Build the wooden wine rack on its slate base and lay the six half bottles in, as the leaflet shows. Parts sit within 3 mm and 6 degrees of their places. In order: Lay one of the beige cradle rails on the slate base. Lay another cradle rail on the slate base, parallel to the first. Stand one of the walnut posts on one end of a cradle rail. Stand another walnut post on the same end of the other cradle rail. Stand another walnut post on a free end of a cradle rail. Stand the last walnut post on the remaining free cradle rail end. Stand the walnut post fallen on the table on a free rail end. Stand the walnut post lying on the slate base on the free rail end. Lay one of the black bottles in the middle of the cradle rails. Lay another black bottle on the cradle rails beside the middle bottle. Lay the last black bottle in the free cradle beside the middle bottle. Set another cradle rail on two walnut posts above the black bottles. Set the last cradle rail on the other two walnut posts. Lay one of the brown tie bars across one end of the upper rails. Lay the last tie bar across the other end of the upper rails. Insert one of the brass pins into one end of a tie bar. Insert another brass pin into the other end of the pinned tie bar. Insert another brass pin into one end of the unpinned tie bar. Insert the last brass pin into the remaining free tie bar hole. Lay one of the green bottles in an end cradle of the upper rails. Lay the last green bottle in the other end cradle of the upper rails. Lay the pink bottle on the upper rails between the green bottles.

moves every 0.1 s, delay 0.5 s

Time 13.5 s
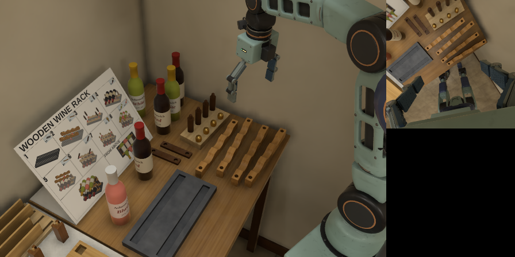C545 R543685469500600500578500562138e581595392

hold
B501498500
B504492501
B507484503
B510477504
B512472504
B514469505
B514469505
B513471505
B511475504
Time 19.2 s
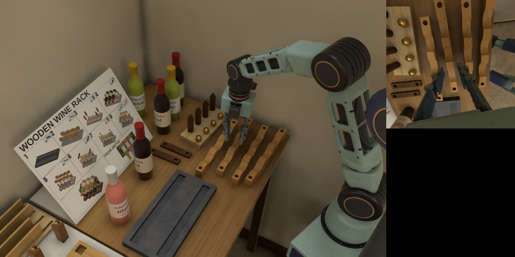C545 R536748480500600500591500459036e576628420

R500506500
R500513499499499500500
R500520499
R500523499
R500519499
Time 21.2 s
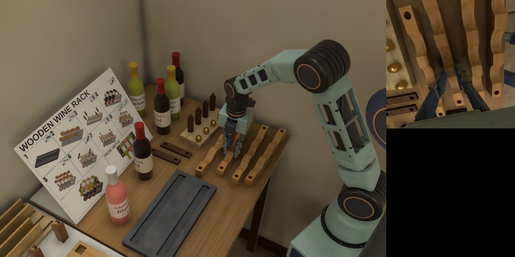C545 R536761480500600500589500455023e571632425

R493474489
R486475478
R478479466500501500500
R473485456
R470490451500501500500
R469495450
R469498450499501500500
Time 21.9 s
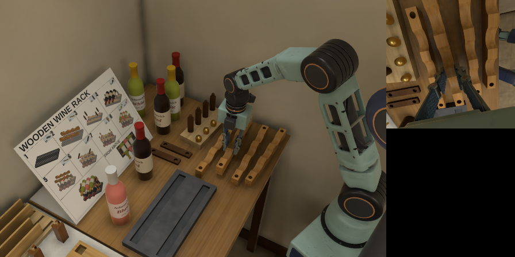C545 R533751474500600500589500455023e576628418

R469499450499502500500
R469500450
R469500450500501500500
R468500449
R469501450
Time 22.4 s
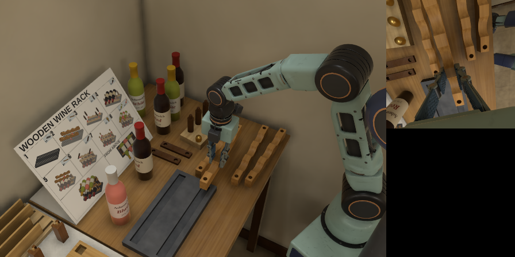C545 R518746451500600500588500453023e576626408

R470502452500501501500
R475505460
R481508468
R489510481499500500500
R494509491
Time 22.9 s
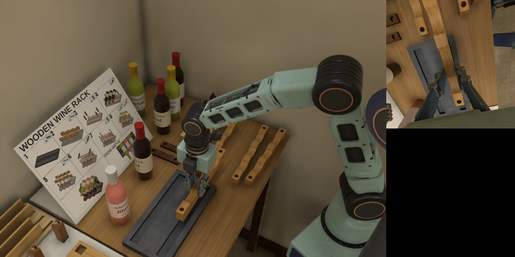C545 R501746423501600500587499451023e570628400

R498506498
hold
hold
hold
R501501500
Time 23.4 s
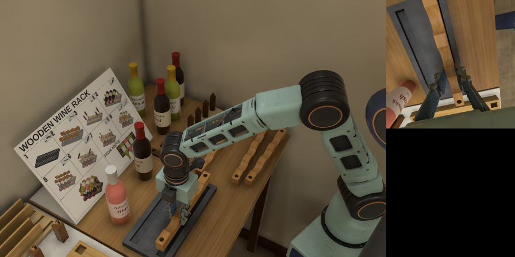C545 R491750405501600500587499450023e563632395

R502502500
R502503500
R501503500
R501506500
R501508500
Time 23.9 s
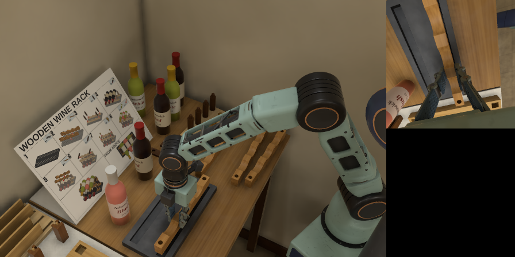C545 R491752405500600500587499450023e563632395

R500509500
R500508500
R500506500
R500505500500500501500
R500504500
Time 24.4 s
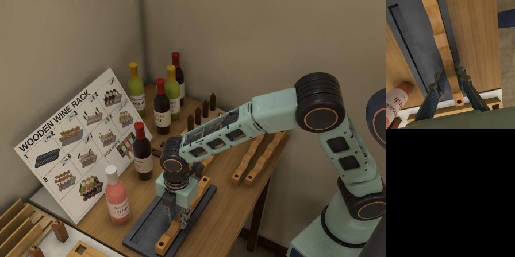C545 R492754405501600500587499450023e562633395

R500503500
hold
hold
R500500500
hold
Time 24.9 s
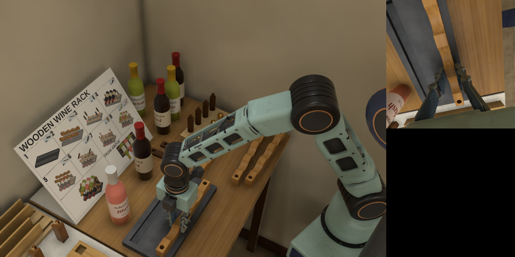C545 R492758405500600500587500450023e560634395

hold
hold
R500500500500500500512
hold
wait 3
R500496500
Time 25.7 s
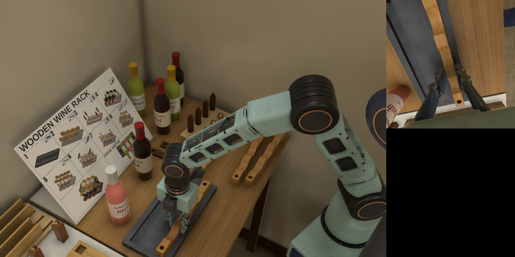C545 R492758405500600500587500450025e560634395

R500491499
R500485500
R500481501
R503481509
R508484519
R513488533
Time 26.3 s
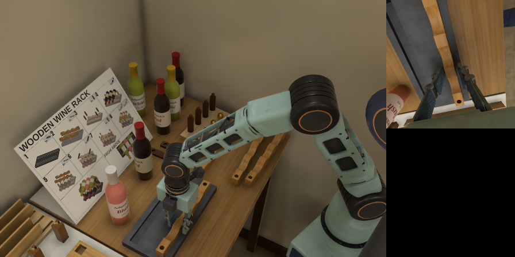C545 R492757405500600500587500450036e561633395

R517492544
R520496551
R521498554500501499500
R522499556
R523499556
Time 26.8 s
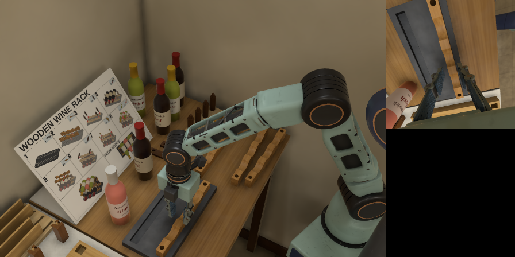C545 R494748411500600500587500450036e567629398

R522499554
R522499554
R521499554
R521500554501501500500
R519504547
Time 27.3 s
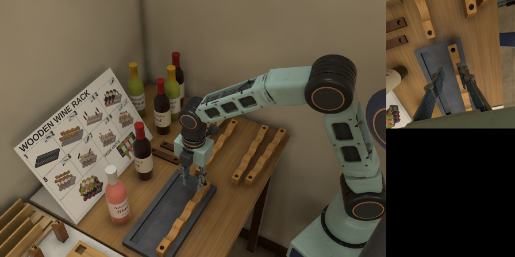C545 R505746440500600499586500450036e571628408

R515508537
R509509524
R504510512
R501507504
hold
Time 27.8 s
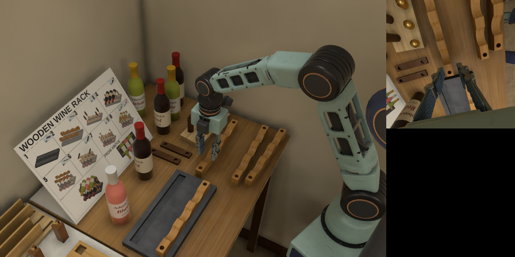C545 R516746470500600499586500449036e570631419

hold
R500505500
R500512500
R500520500
R500524499
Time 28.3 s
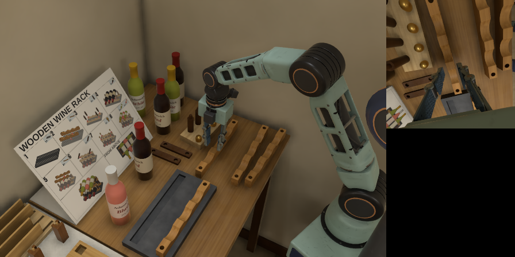C545 R520751479500600500586500449036e568633423

R500519499
R500512500
R500505501501500500500
hold
hold
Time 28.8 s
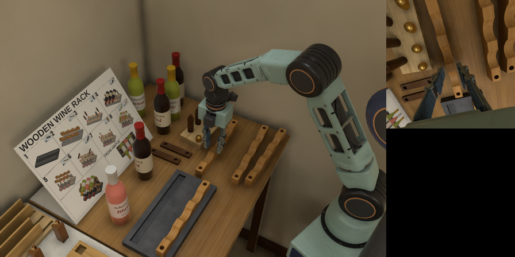C545 R520758479500600500586500449036e565636425

hold
R500500500500500500478
hold
hold
hold
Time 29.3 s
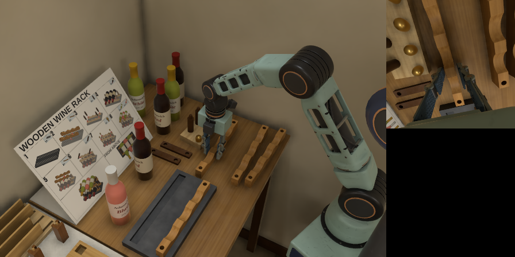C545 R520761479500600500586500449036e564637425

hold
hold
hold
R500494500
R500486499
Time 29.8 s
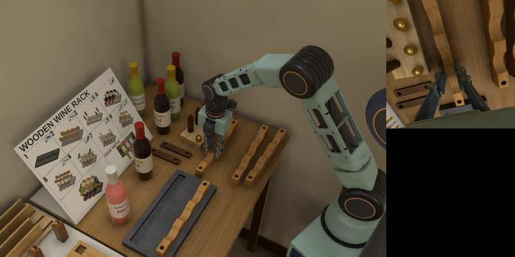C545 R520761479500600500586500449023e564637425

R498474496
R493465492
R485464482
R478469472
R470479461
R464487454499499500500
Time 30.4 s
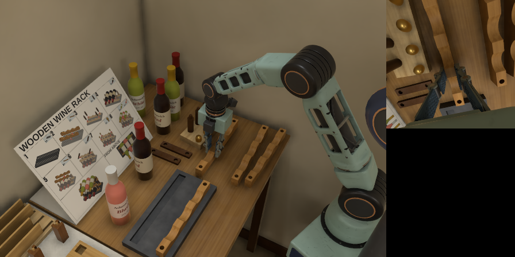C545 R520757478500600500586500449023e566634423

R460497449
R458502448
R460506448
R460507448
R460508449
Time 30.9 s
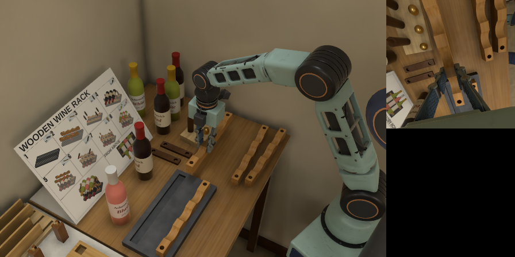C545 R509742464500600501586500449023e568630414

R461509450500499501500
R467511457
R474513466
R483513479
R491511490
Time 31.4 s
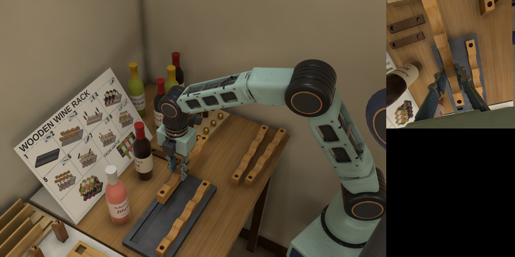C545 R486744435501600500586499449023e558635405

R498506498
R500502500
hold
hold
R500501501
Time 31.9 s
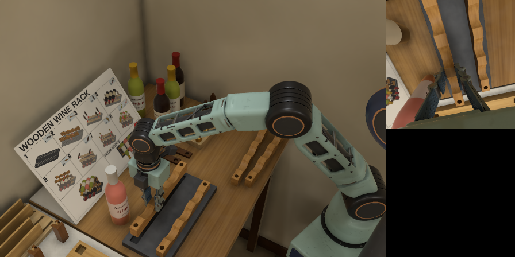C545 R472750416501600500587500450023e549642399

R500502501
R500505501500500499500
R501507501
R500508501
R500509500
R500508500
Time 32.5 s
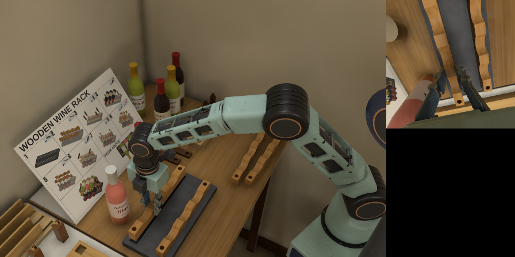C545 R472752416500600500587500450023e549642399

R500507500
R500505500
R500503500
R501501500
hold
